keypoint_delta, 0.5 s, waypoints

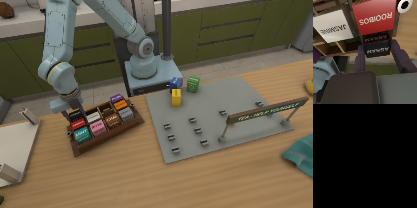R -331 474 422, -1 100 0, -86 -1 -52, 46. Base. Camera 555, -4 72 69, 100 6 0

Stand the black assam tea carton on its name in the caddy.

R498504501511500504494500494
